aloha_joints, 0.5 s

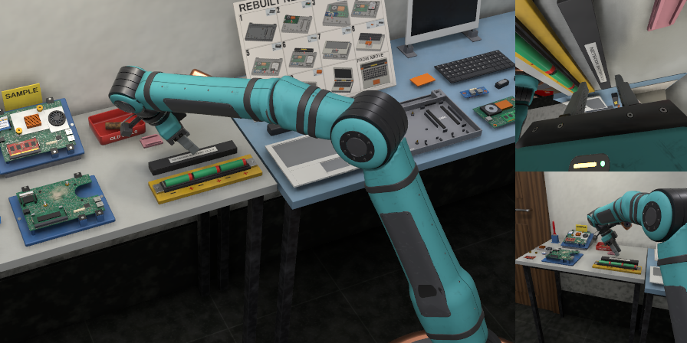R joints -3 25 82 -27 95 130, 821 -56 64, -31 -47 -83, 83 -55 0, 50. Camera -94 1209 1351, 37 -65 -66, -85 -52 4
[-0.060, 0.428, 1.424, -0.472, 1.662, 2.266, 0.45]

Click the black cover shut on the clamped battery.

[-0.051, 0.434, 1.496, -0.476, 1.586, 2.287, 0.42]
